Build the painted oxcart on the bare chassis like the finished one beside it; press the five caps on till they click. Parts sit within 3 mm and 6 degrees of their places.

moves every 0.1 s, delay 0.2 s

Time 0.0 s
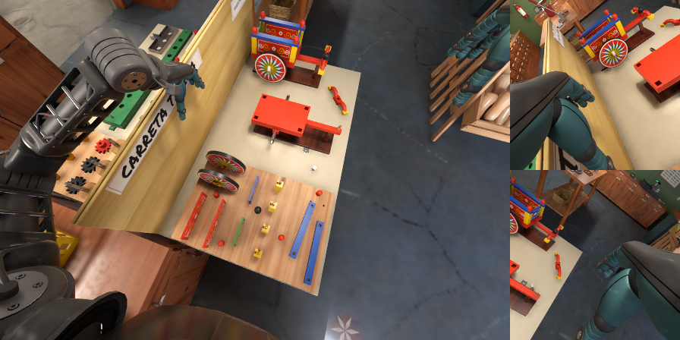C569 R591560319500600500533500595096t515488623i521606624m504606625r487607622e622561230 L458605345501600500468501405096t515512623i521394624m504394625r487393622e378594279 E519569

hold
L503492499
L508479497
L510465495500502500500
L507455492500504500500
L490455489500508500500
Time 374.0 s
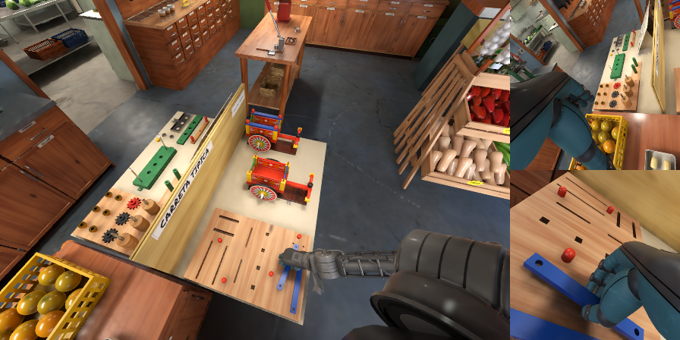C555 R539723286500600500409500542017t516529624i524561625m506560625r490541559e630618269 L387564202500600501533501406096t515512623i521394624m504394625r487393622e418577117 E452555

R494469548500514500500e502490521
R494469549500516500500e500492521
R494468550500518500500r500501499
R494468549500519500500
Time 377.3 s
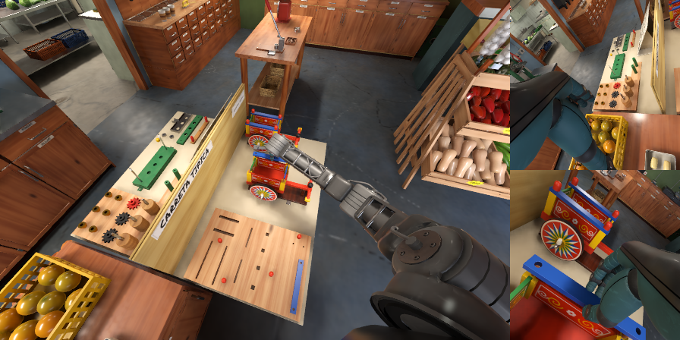C555 R525683403499600501523499597017t515529624i524561625m506560625r490543556e582629310 L387564202500600501533501406096t515512623i521394624m504394625r487393622e418577117 E452555

R500506500
R500505500
R500505500e502498501
R500506500
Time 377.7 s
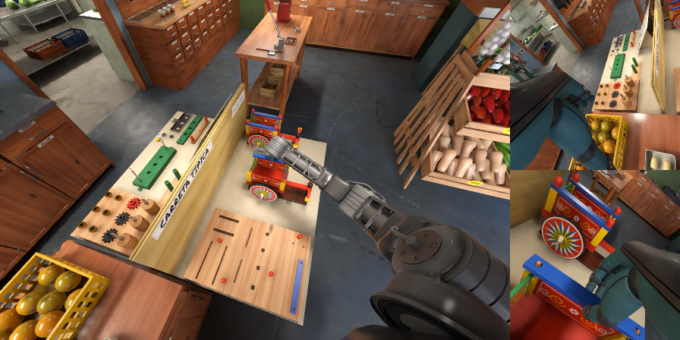C555 R525685403499600501523499597017t515529624i524561625m506560625r490543556e582629310 L387564202500600501533501406096t515512623i521394624m504394625r487393622e418577117 E452555

R501505501
R500504500
hold
R500503499
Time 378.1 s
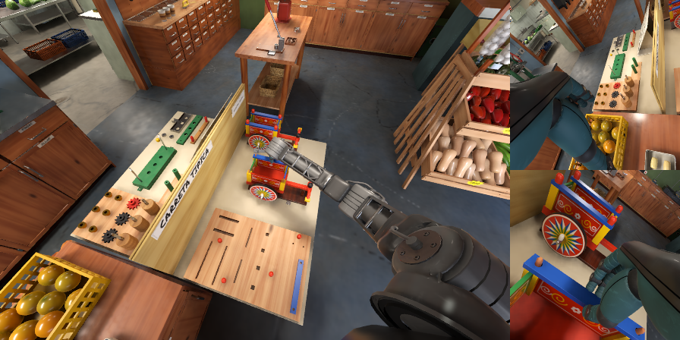C555 R525688403499600501523499597017t515529624i524561625m506560625r490543556e582629310 L387564202500600501533501406096t515512623i521394624m504394625r487393622e418577117 E452555

hold
R500500500
R501500499
hold
hold
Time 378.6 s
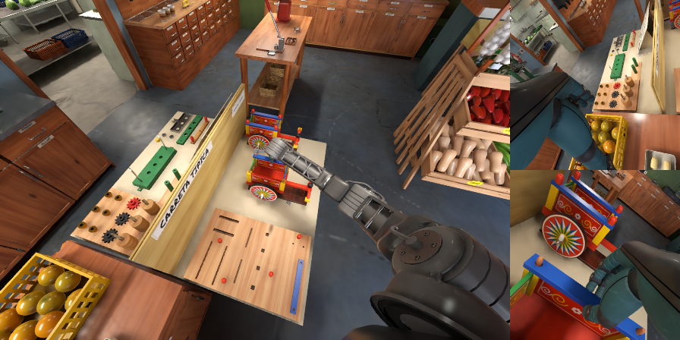C555 R525687403499600501523499597017t515529624i524561624m506560625r490543556e582629310 L387564202500600501533501406096t515512623i521394624m504394625r487393622e418577117 E452555

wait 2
Rt500516496i499493498m499491496
Rt500506499i499497500m500497499
Rt500499500i500501500m500501500
Rt500498500i500503500m500503500
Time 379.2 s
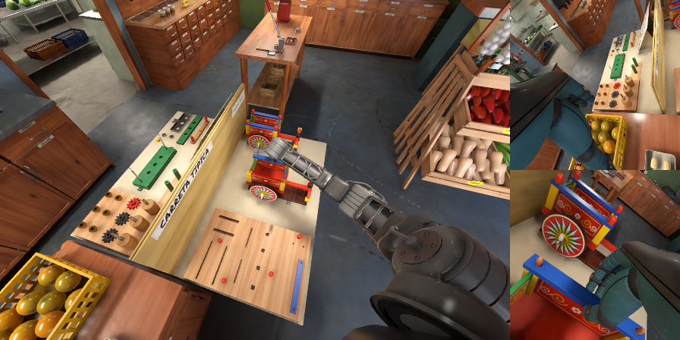C555 R525687403499600501523499597017t515529624i524561624m506560625r490543556e582629310 L387564202500600501533501406096t515512623i521394624m504394625r487393622e418577117 E452555

Rt500496500i500505500m500505500
Rt500486499i500516500m500518499r500498504
Rt500488500i500513501m500516500r500499505
Rt500493500m500511500r500499505
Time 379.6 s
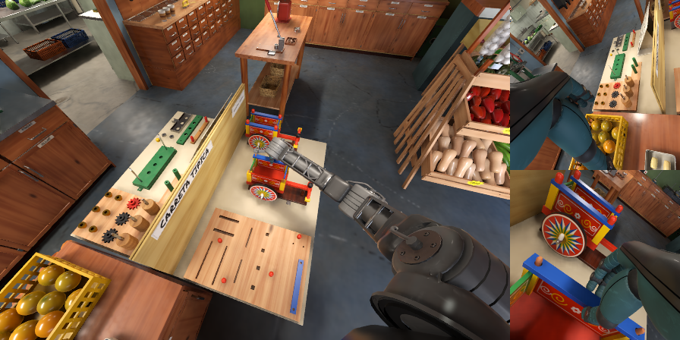C555 R525688403499600501523499597023t515526624i524564625m506563625r490543556e582629310 L387564202500600501533501406096t515512623i521394624m504394625r487393622e418577117 E452555

Rr500499506
Ri500501500r500499505
Rr500499504
hold
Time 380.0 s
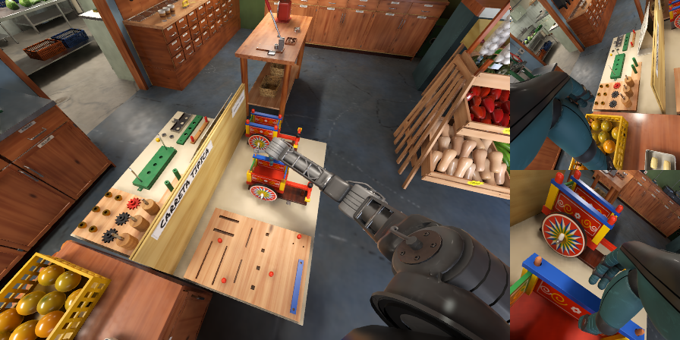C555 R525688403499600501523499597047t515515624i524577626m506578625r490541562e582629310 L387564202500600501533501406096t515512623i521394624m504394625r487393622e418577117 E452555

R500498500
R500488498500499500500
R500478494500497500500
R501483477500494500500
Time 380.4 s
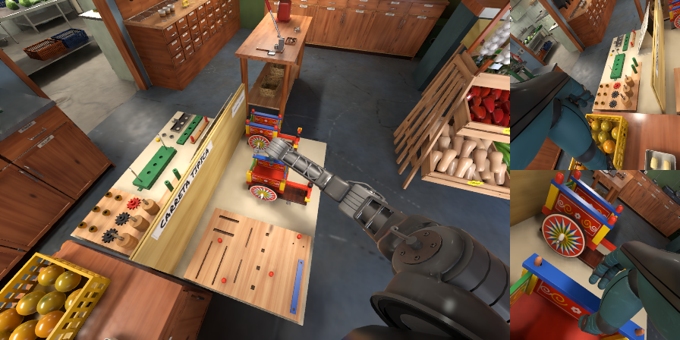C555 R525687403499600501522499597047t515516624i524578626m506578625r490540566e583628310 L387564202500600501533501406096t515512623i521394624m504394625r487393622e418577117 E452555

R501496457500491500500
R501505445499489500500
R500506443499487500500
R500506443500485500500e537494479
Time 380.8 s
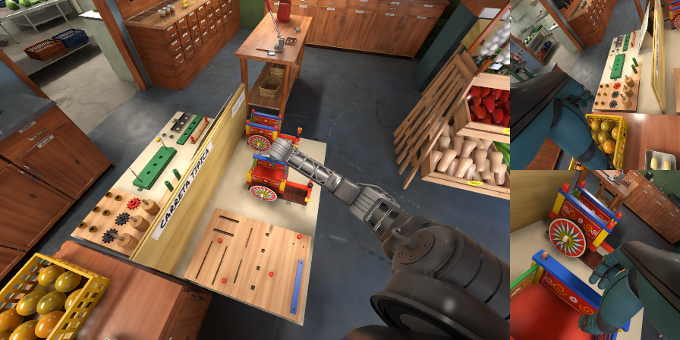C555 R526681393499600502514498599047t515516624i524578626m506578625r490540566e591629307 L387564202500600501533501406096t515512623i521394624m504394625r487393622e418577117 E452555

R501508442500484500500e536491481
R501508443499484500500e533490481
R500507443499484500500e529488482
R500506443499483500500e527486484
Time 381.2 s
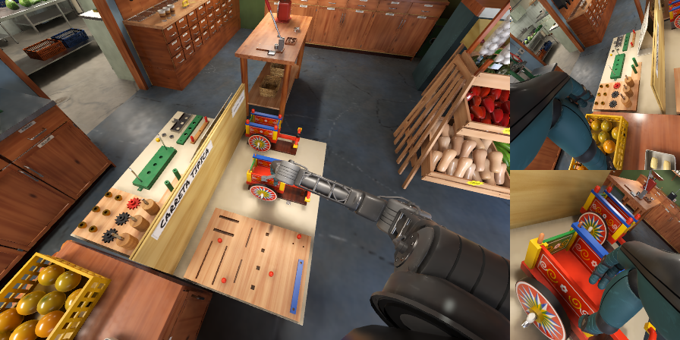C555 R526684365499600501489499599047t515516624i524578626m506578625r490540566e611626295 L387564202500600501533501406096t515512623i521394624m504394625r487393622e418577117 E452555

R501507443499482500500e526485486
R501507442500481500500e524485487
R501506443500481500500e521484488
R502505443499481500500e519483489
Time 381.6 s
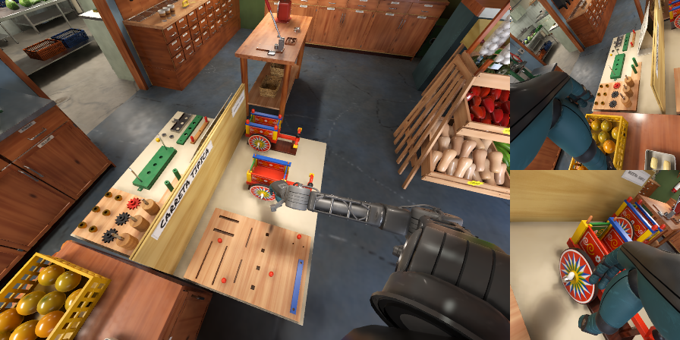C555 R526687343499600500467499594047t515516624i524578626m506578625r490540566e620621290 L387564202500600501533501406096t515512623i521394624m504394625r487393622e418577117 E452555

R504504443499481500500e517483491
R506503443500482500500e516483492
R507503443500482500500
R508503443500482500500
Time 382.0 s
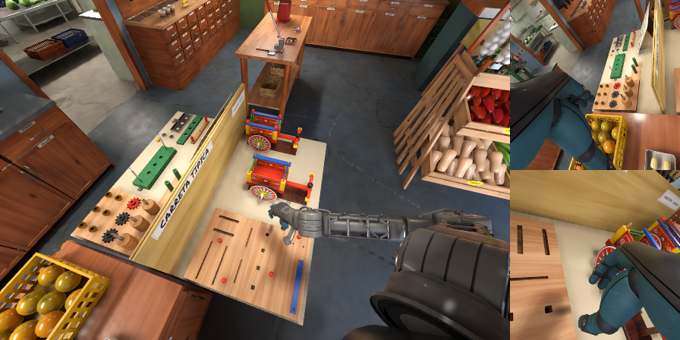C555 R527689314499600500439500579047t515516624i524578626m506578625r490540566e630612284 L387564202500600501533501405096t515512623i521394624m504394625r487393622e418577117 E452555

R510505444500482500500
R513511446499483499500
R517519450499484499500e508491489
R521530458500485500500e506494488
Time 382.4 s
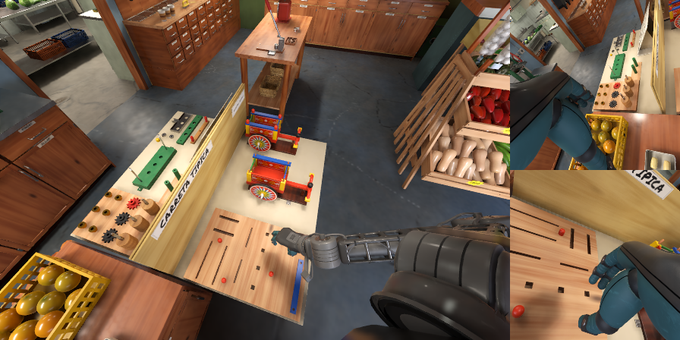C555 R531691289499600500420499560047t515516624i524578626m506578625r490540566e635607278 L387564202500600501533501406096t515512623i521394624m504394625r487393622e418577117 E452555

R525538467500486500500
R525542475500488500500
R523542480500489500500
R515535487499492500500
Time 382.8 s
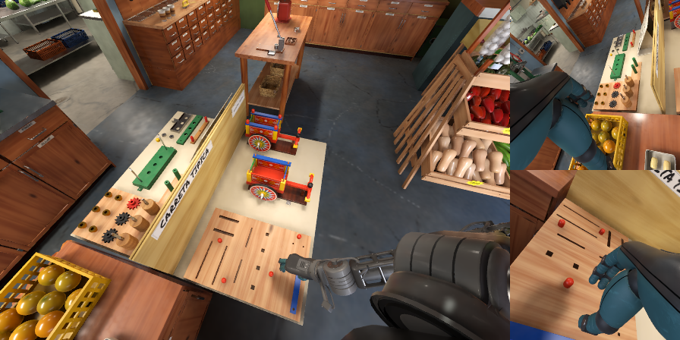C555 R539703274500600500409500543047t515516624i524578626m506578625r490540566e637606274 L387564201500600501533501406096t515512623i521394624m504394625r487393622e418577117 E452555

R507527495499495500500
R502515499
R500505500500499500500
hold
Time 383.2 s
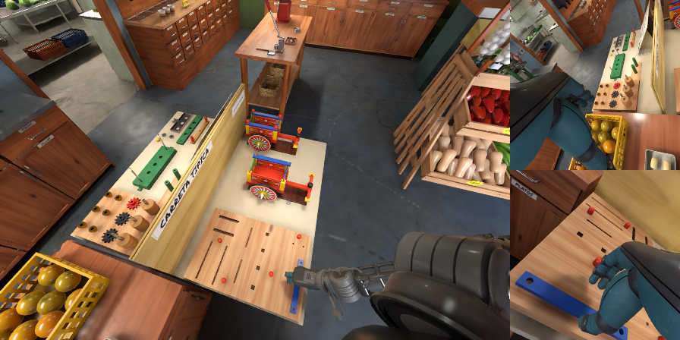C555 R546718268500600500405500531047t515516624i524578626m506578625r490540566e636609269 L387564202500600501533501406096t515512623i521394624m504394625r487393622e418577117 E452555

R500500501
Rt500505500i500495500m500496500
R501503500m500495500
R502507499t500505500i500494500
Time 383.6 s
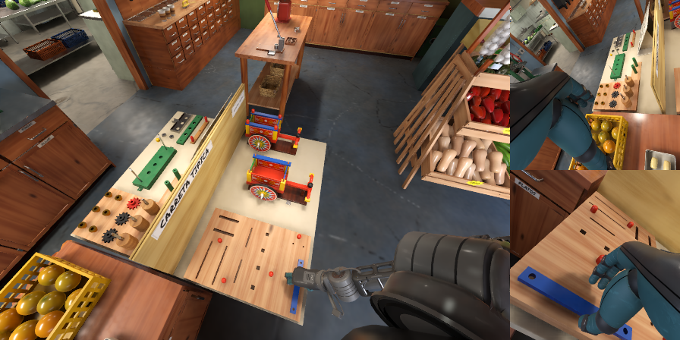C555 R546720268500600500405500530047t515516624i524578626m506578625r490540566e636610269 L387564202500600501533501406096t515512623i521394624m504394625r487393622e418577117 E452555

R502511499t500504500i500494500m500495500
R500512500t500504500i500494500m500495500
R500511500t500504500i500494500
R500508500t500504500i500494500m500495500
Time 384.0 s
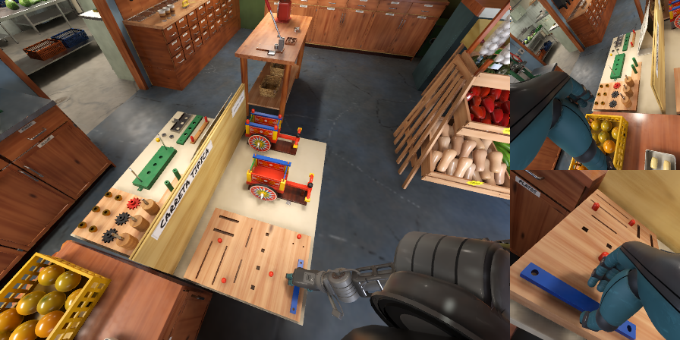C555 R547722267500600500405500530036t515521624i524571626m506573625r490540566e635612267 L387564202500600501533501406096t515512623i521394624m504394625r487393622e418577117 E452555

R500505500t500504500i500494500m500496500
R500503500t500504500i500494500m500495500
Rt500505500i500494500m500495500
Rt499500500m500495500
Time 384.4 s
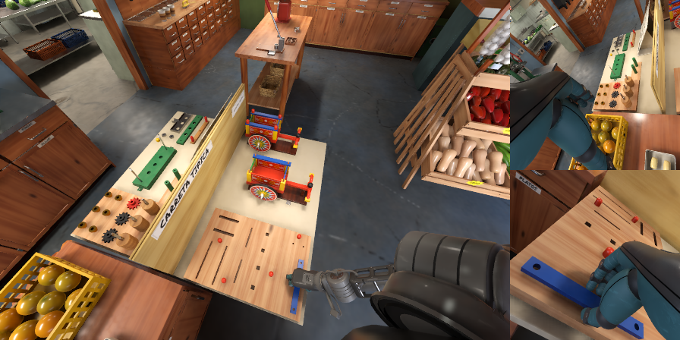C555 R547726268500600500405500530025t515526624i524564626m506567625r490540566e634614265 L387564202500600501533501406096t515512623i521394624m504394625r487393622e418577117 E452555

Ri500499499m500495500
Rm500495500
Rt500505499i499496499m500499500
Rt501513497i499492498m500497498r500500499
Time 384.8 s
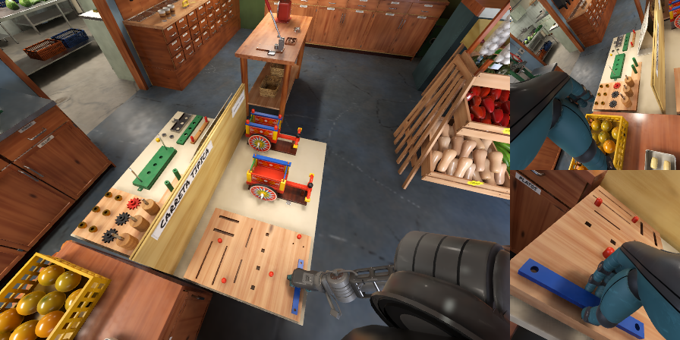C555 R547726268500600500405500530020t515526625i524560626m506561625r490540566e634614265 L387564202500600501533501406096t515512623i521394624m504394625r487393622e418577117 E452555

R500499501t502521494i498489497m499493496r500500497
R499489504500501500500t503524493i498488496m499491496
R497477509500504500500m499491496r500500497
R494473526500509500500i498487496r500500497e505488517
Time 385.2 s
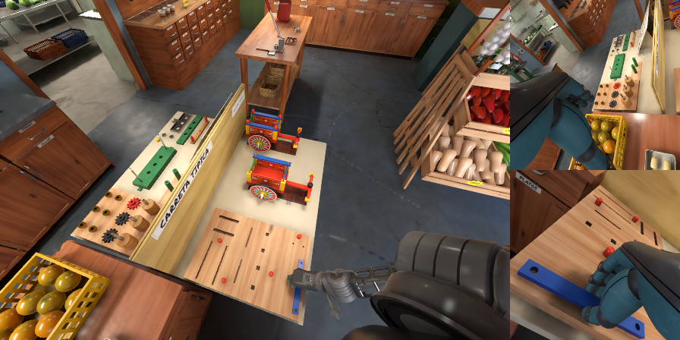C555 R547726268500600500405500530017t514528624i524559626m506560625r490540564e634613266 L387564202500600501533501406096t515512623i521394624m504394625r487393622e418577117 E452555

R489475542500514500500e501492522
R485477553501518500500i497487495r500500497e497497522
R485478555500520500500e495500518
R486478555500522500500r500501497e494504513
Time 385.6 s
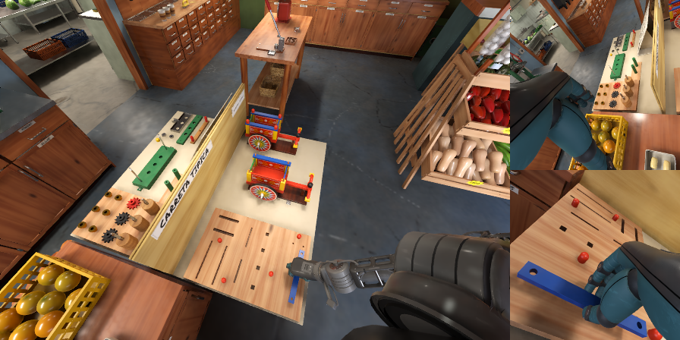C555 R544716278500600500409500542017t514528624i525559626m506560625r490540561e636609272 L387564202500600501533501406096t515512623i521394624m504394625r487393622e418577117 E452555

R485478555500523500500e492508510
R485479554500524500500e489513508
R485478555501525500500m500491496r500501499e486517506
R486478555501525499500e482522506
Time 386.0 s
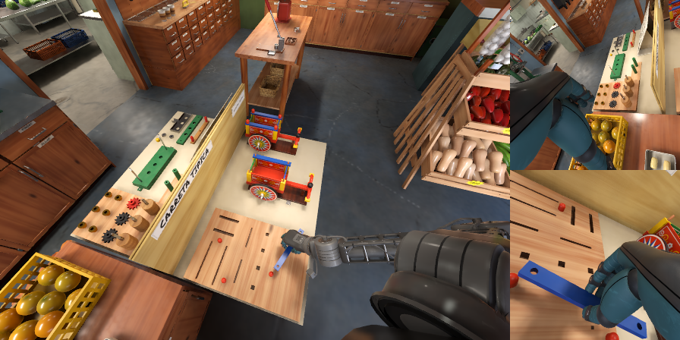C555 R537705305500600500431500572017t514528624i523559626m506560625r490541557e632612279 L387564201500600501533501406096t515512623i521394624m504394625r487393622e418577117 E452555

R485478555500526500500e477525506
R485478555500526500500r500501499e472528508
R485478554501525500500e467529511
R485478554501524499500e462527514
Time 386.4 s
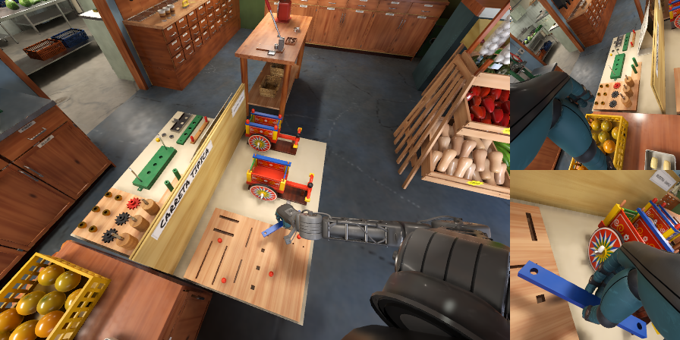C555 R531697326500600500459500591017t514528624i523559626m506560625r490542557e626619282 L387564202500600501533501406096t515512623i521394624m504394625r487393622e418577117 E452555

R485478555500523499500e457524518
R485478555500522500500e455520522
R485478555501521500500e453515525
R485479553501519500500e453509526
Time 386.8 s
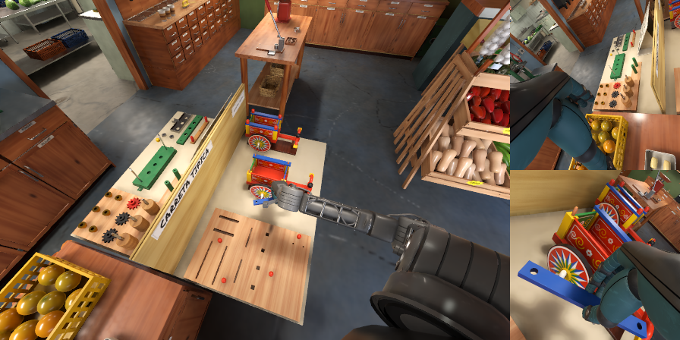C555 R525687350500600500495500600017t514528624i523559626m506560625r490543556e609631288 L387564201500600501533501406096t515512623i521394624m504394625r487393622e418577117 E452555

R486481549501516500500e455503526
R490494536500512499500
R494507521500507499500
R498510508501503500500
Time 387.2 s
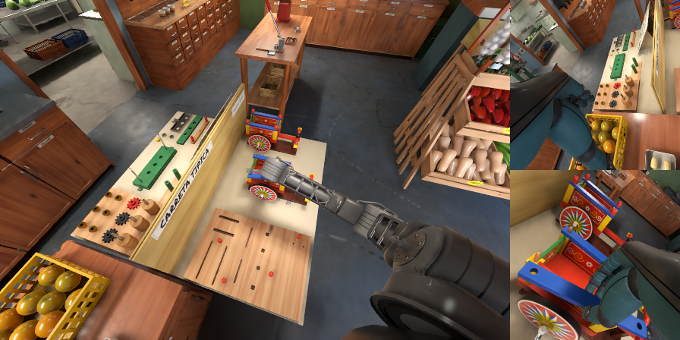C555 R519678373500600500524500597017t514528624i523559626m506560625r490543556e590635299 L387564202500600501533501406096t515512623i521394624m504394625r487393622e418577117 E452555

R500504502501501500500
hold
hold
R500500500501500501500
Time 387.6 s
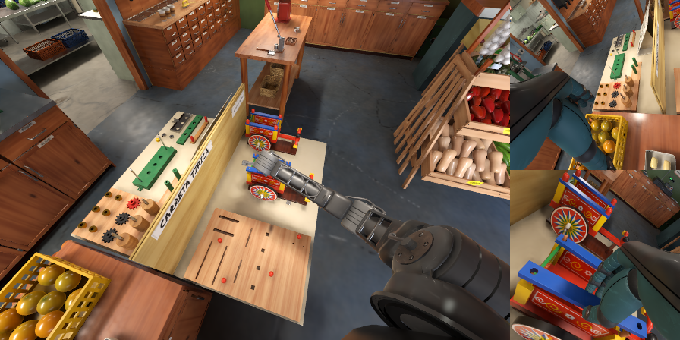C555 R517681379501600500530500595017t514528624i523559626m506560625r490543556e583636301 L387564202500600501533501406096t515512623i521394624m504394625r487393622e418577117 E452555

R500500500502502503500
R501501498502504505500
R501503498501503504500
R500505499
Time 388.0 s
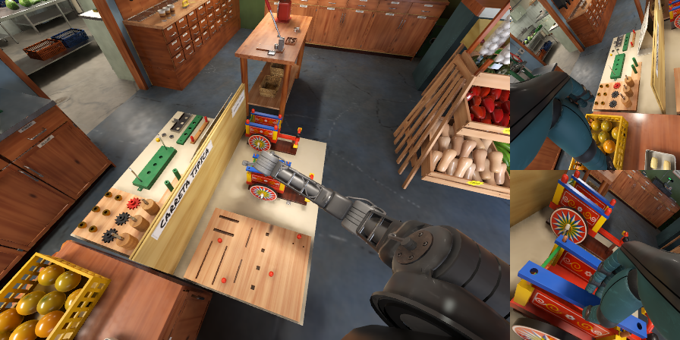C555 R517680379498600502532499595017t514528624i523559626m506560625r490543556e584636299 L387564202500600501533501406096t515512623i521394624m504394625r487393622e418577117 E452555

R500505500
R500506499
R500506500
R500506500
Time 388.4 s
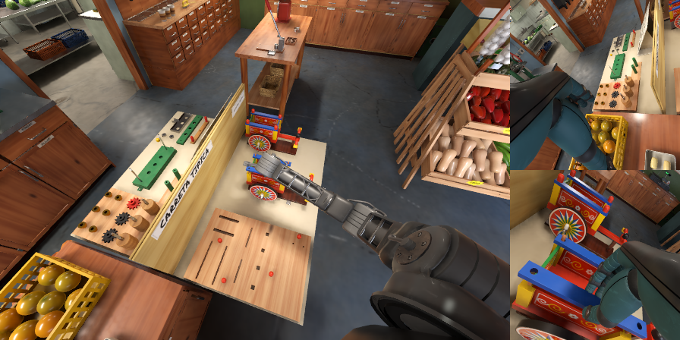C555 R517682379495600503534499594017t514528624i523559626m506560625r490543556e584637299 L387564202500600501533501406096t515512623i521394624m504394625r487393622e418577117 E452555

R500505500
R500506500
R500506500
R500506500
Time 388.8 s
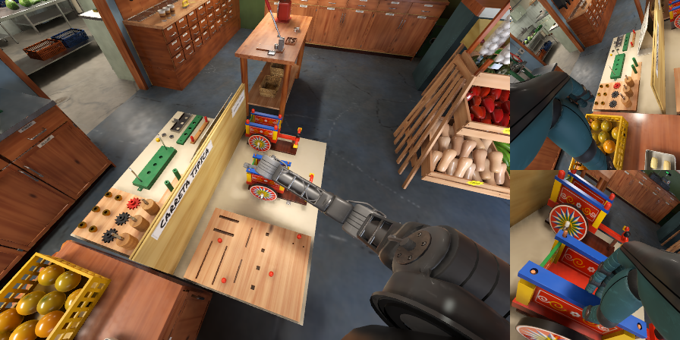C555 R517685378495600502534499594017t514528624i523559626m506560625r490543556e584637298 L387564202500600501533501406096t515512623i521394624m504394625r487393622e418577117 E452555

R500506500
R500504500
hold
hold
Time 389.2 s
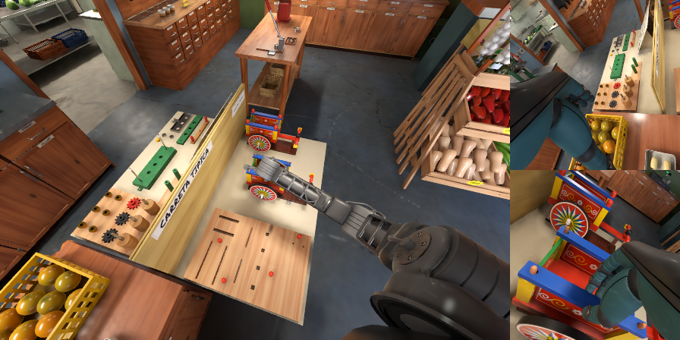C555 R517688378495600503534499594017t514528624i523559626m506560625r490543556e584638298 L387564202500600501533501406096t515512623i521394624m504394625r487393622e418577117 E452555

Rt502516496i499490497m500494498
Rt501505499i500497499m500498499
Rt500499500i500501500m500501500
Rt500497500i499504500m500504500
Rt500495500i500507500m500506500
Rt500488499i499518499m500515500r500498505
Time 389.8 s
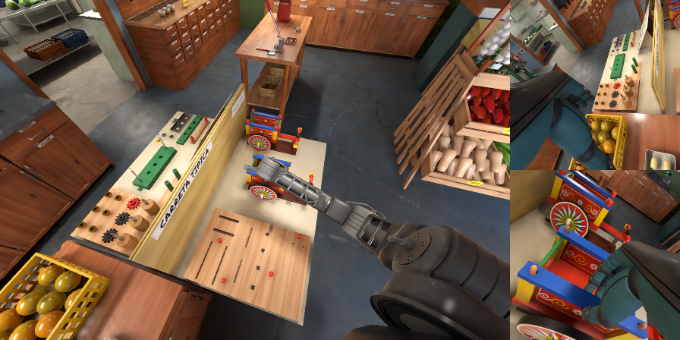C555 R517688378495600503534499594019t515526625i524559626m506561625r490543556e584638297 L387564202500600501533501406096t515512623i521394624m504394625r487393622e418577117 E452555

Rt500492499i500514499m500512500r500497506
Rt500497499i500508499r500498507
Rt501501500r500500505
Rr500500504
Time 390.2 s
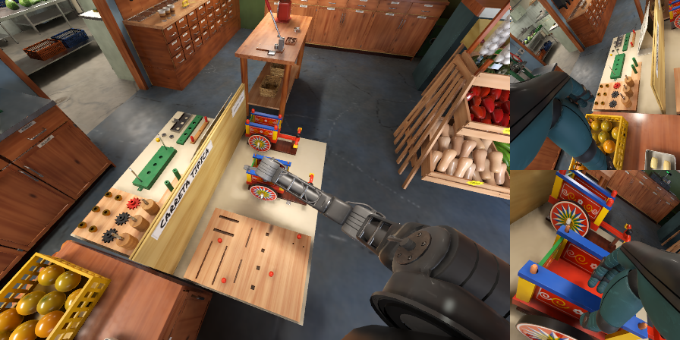C555 R517688378495600502534499594042t514517624i523574625m506573625r490541560e584638297 L387564202500600501533501406096t515512623i521394624m504394625r487393622e418577117 E452555

hold
hold
R500497500
R501485498
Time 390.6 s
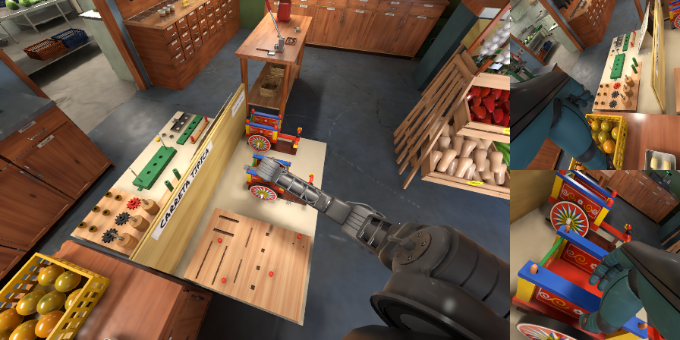C555 R517688378495600503534499594043t515518624i524576625m506576625r490540566e584638297 L387564202500600501533501406096t515512623i521394624m504394625r487393622e418577117 E452555

R504477493
R515482477e525497491
R525492460
R531498451499499499500
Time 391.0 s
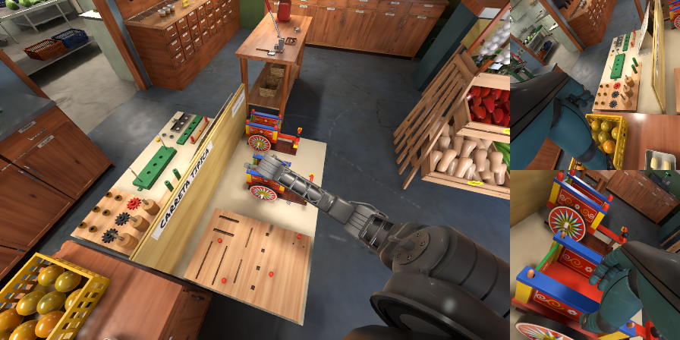C555 R520681374495600503534499594043t515518624i524576625m506576625r490540566e589637296 L387564202500600501533501406096t515512623i521394624m504394625r487393622e418577117 E452555

R531499451
R531500451e540491469
R531502450499500498500e539488469
R530507451499499498500e536486467
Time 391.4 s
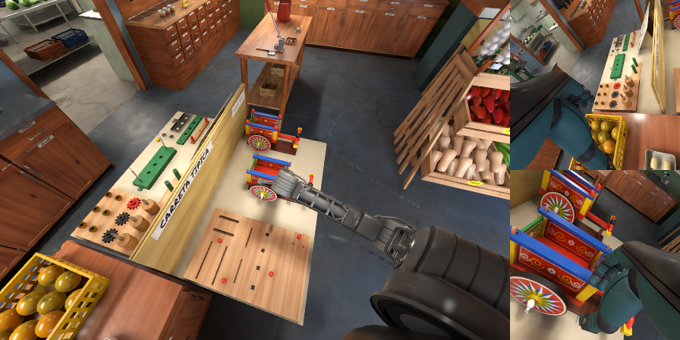C555 R533680352496600502533499594043t515518624i524576625m506576625r490540566e607635283 L387564202500600501533501406096t515512623i521394624m504394625r487393622e418577117 E452555

R529514453e532485466
R526526458499499499500e526486468
R522538464e517489472
R518546469499500499500e509493476
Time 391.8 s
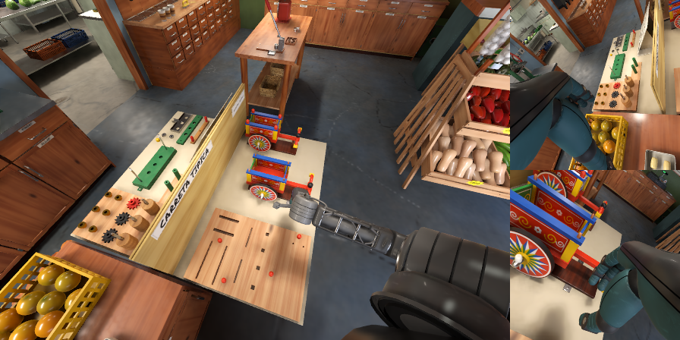C555 R544684334498600502532499595043t515518624i524576625m506576625r490540566e619630272 L387564202500600501533501406096t515512623i521394624m504394625r487393622e418576117 E452555

R516549473e503498481
R514549477500499499500e499502484
R512546481500499499500e496504488
R507537488e494506493
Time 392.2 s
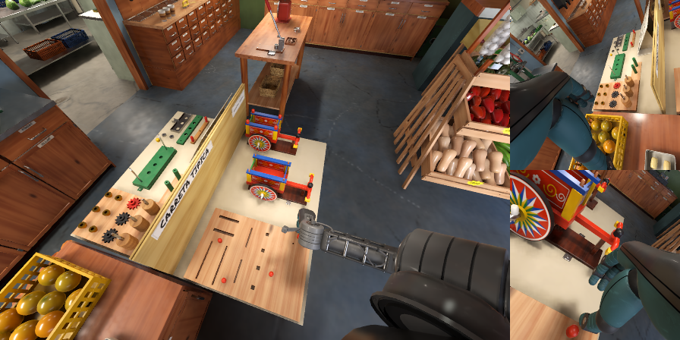C555 R552704321499600501531500595043t515518624i524576625m506576625r490540566e624627261 L387564202500600501533501406096t515512623i521394624m504394625r487393622e418577117 E452555

R503526495
R500514499
R500504500
hold
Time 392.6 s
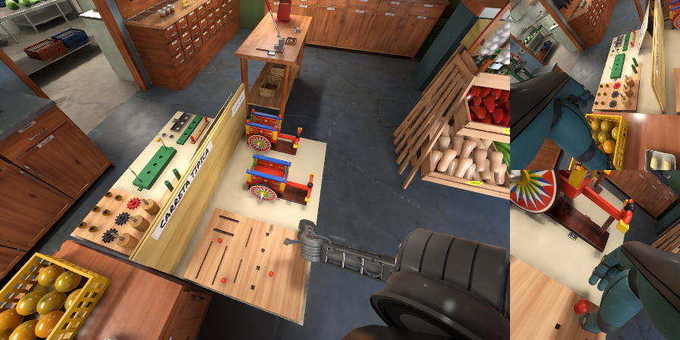C555 R555719317500600500530500595043t515518624i524575625m506576625r490540566e622629257 L387564202500600501533501406096t515512623i521394624m504394625r487393622e418577117 E452555

hold
R500503500t500504500i500496500m500496500
R501507500499500499500
R501510499t500504500m500496500
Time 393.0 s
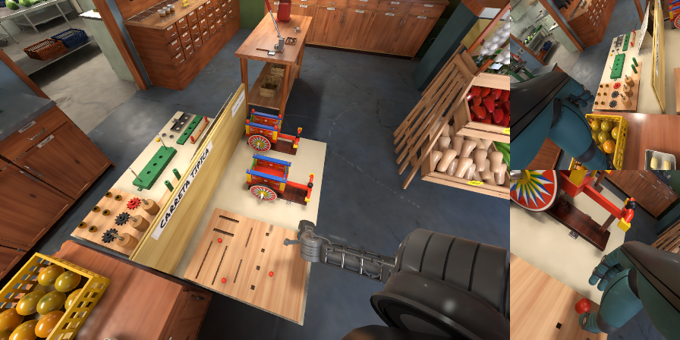C555 R555719317500600500530500595041t515518624i524575625m506575625r490540566e621629257 L387564202500600501533501406096t515512623i521394624m504394625r487393622e418577117 E452555

R500512499t500504500i500497500m500496500
R500511499i500497500m500496500
R500508500t500503500i500497500m500496500
R500505501t500503500i500497500m500496500
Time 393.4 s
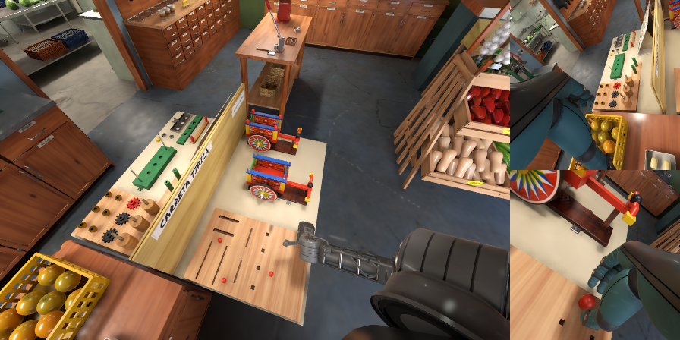C555 R555724316501600500531500595032t515523624i524571625m506570625r490540566e619631257 L387564202500600501533501406096t515512623i521394624m504394625r487393622e418577117 E452555

Rt500504500i500497500m500496500
R500501500i500497500m500496500
Rt499504500i500497500m500496500
Rt499504500i500497500m500496500
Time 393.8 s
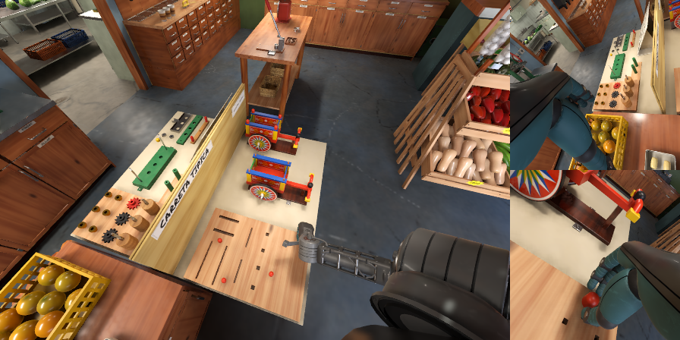C555 R555725317500600500531500595024t516527624i524567625m506565625r490540566e618632257 L387564202500600501533501406096t515512623i521394624m504394625r487393622e418577117 E452555

Rt500504500i500497500m500496500
Rt500504500i500502500m500496500
Rt500504500m500496500
Rt500504500m500495500
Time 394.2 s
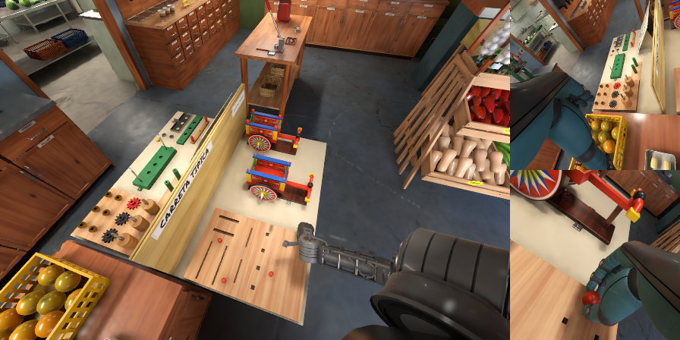C555 R555726317500600500531500595015t515531624i524564625m506560625r490540566e618632257 L387564202500600501533501406096t515512623i521394624m504394625r487393622e418577117 E452555

Rt500504500m500495500
Rt500504500i500501500m500495500
Rt500504500m500495500
Rt500501500m500500499
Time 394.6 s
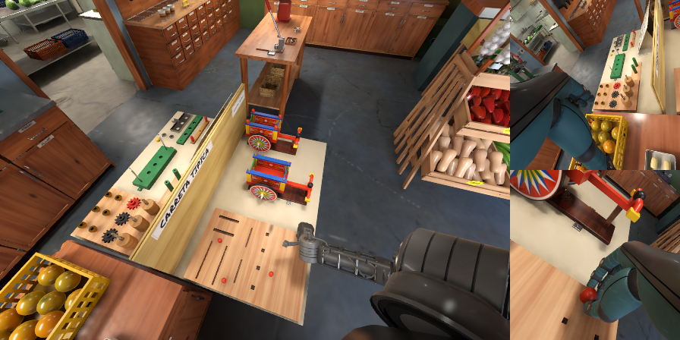C555 R555726317500600500531500595010t515536624i524567625m506554625r490540566e618632257 L387564202500600501533501406096t515512623i521394624m504394625r487393622e418577117 E452555

Rt500504499i500498500m500499499
Rt501506497i499496499m500499498r500500497
R500498500m500498499
R499487502t501505498i499495499m500498499r500500497
